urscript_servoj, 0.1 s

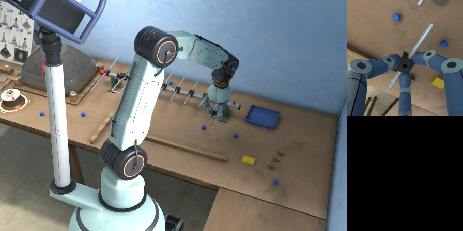R joints 28 11 106 11 55 55, 393 -182 858, 0 7 -100, 1 -100 -7, 22, tips 0 -15 146, 18 10 146, -18 11 146. Torso joints 110. Base. Camera -751 -471 1915, 68 28 -68, 38 -92 0
servoj([0.4802, 0.1855, 1.8443, 0.1970, 0.9672, 0.9679])
rq_move(215)
set_thumb([0.000, -0.015, 0.146])
set_index([0.018, 0.010, 0.146])
set_middle([-0.018, 0.011, 0.146])
set_torso([0.110])
set_base([0.000, 0.000, 0.0000])

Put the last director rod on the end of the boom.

servoj([0.4599, 0.3220, 1.6215, 0.1919, 1.0424, 1.0043])
rq_move(241)
set_thumb([0.000, -0.007, 0.143])
set_index([0.008, 0.004, 0.141])
set_middle([-0.008, 0.005, 0.141])
